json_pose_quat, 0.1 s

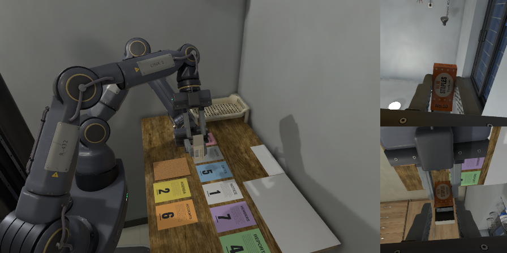R 435 57 1170, 10 -57 -82, 99 17 0, 33. L 438 33 1118, 17 -98 13, 99 17 -1, 30. Base. Camera 406 -495 1572, 2 82 -57, 100 -4 -3
{"right": {"position": [0.435, 0.057, 1.170], "rotation": [0.232, 0.615, 0.728, -0.196], "gripper": 0.033}, "left": {"position": [0.438, 0.033, 1.118], "rotation": [0.574, 0.422, 0.507, -0.486], "gripper": 0.030}, "base": [0.000, 0.000, 0.000]}

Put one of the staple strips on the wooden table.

{"right": {"position": [0.436, 0.054, 1.165], "rotation": [0.234, 0.611, 0.730, -0.199]}, "left": {"position": [0.438, 0.034, 1.118], "gripper": 0.028}}
